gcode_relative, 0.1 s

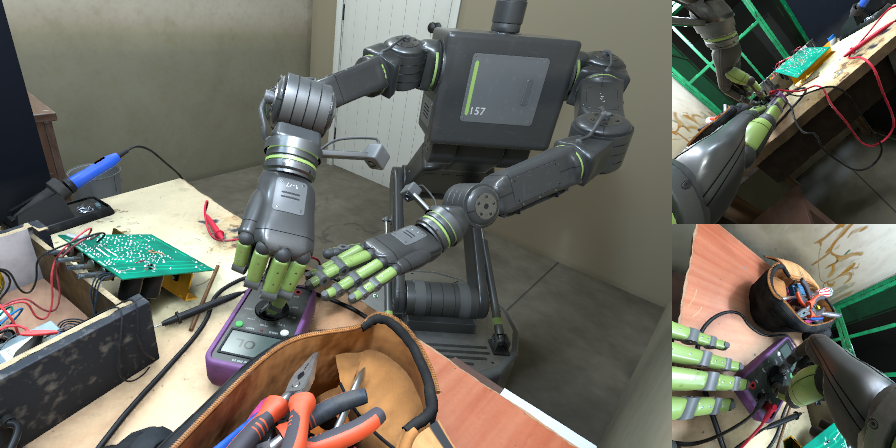R 653 -421 55, 5 -25 -97, 99 15 1, 8, tips 15 30 124, 15 62 125, 6 44 74, -10 40 66, -21 39 60. L 553 -312 -23, 24 -38 -89, -48 75 -45, 28, tips 56 -104 75, 26 -141 101, 4 -154 102, -17 -142 102, -39 -121 88. Camera 1031 -364 358, -88 2 -47, -1 100 7

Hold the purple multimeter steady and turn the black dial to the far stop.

T1 G91 G1 X0.4 Y-0.1 Z0.2 A2.1 B0.2 C-3.6 S8.4
T1 M100 (index) -0.5 1.2 0.2
T2 G91 G1 X0.0 Y0.0 Z0.0 A0.0 B0.0 C0.0 S12.8
